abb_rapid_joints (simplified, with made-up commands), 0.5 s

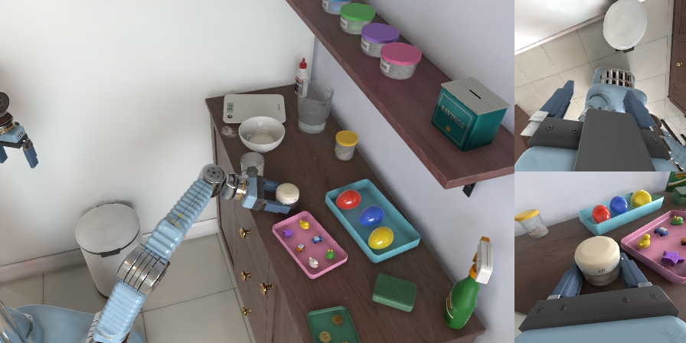R joints 85 3 73 90 -92 66 -94, 457 -620 818, 22 -91 -34, -97 -23 0, 66. L joints -22 12 4 60 -21 115 18, 425 202 839, 0 0 -100, 0 -100 0, 94. Torso joints 135. Camera -472 -723 1804, 71 14 -69, 20 -98 1
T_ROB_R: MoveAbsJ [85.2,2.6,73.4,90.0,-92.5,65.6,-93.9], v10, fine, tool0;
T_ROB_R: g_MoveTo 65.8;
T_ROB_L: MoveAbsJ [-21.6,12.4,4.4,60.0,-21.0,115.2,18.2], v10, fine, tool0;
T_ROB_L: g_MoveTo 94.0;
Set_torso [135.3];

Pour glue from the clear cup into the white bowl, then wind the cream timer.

T_ROB_R: MoveAbsJ [86.4,-2.2,72.9,90.6,-87.5,63.8,-94.8], v50, fine, tool0;
T_ROB_R: g_MoveTo 55.1;
T_ROB_L: MoveAbsJ [-31.2,13.5,-6.1,58.5,-16.9,115.2,22.0], v100, fine, tool0;
T_ROB_L: g_MoveTo 88.0;
Set_torso [136.2];
